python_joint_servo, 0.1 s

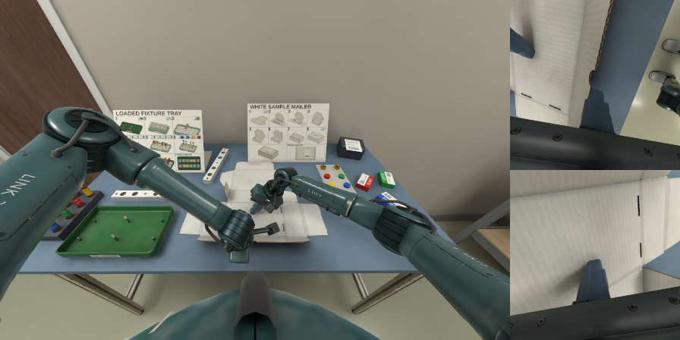R joints 56 18 -73 68 -99 61 -140, 516 6 15, 1 51 -86, 0 86 51, 0. L joints 96 12 -127 117 -122 61 26, 363 36 49, 30 -1 -95, -95 2 -30, 0. Torso joints 486. Base. Head 0 40. Camera 110 -1 564, 77 0 -64, 0 -100 0
right.servo_j([0.984, 0.308, -1.273, 1.181, -1.720, 1.073, -2.447])
right.gripper.move(0.000)
left.servo_j([1.673, 0.207, -2.223, 2.041, -2.121, 1.072, 0.455])
left.gripper.move(0.000)
torso.move(0.486)
base.move(0.000, 0.000, 0.000)
head.move(0.001, 0.701)

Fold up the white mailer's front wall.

right.servo_j([0.968, 0.282, -1.286, 1.128, -1.725, 1.063, -2.471])
left.servo_j([1.707, 0.253, -2.183, 1.918, -1.866, 0.991, 0.183])
torso.move(0.485)
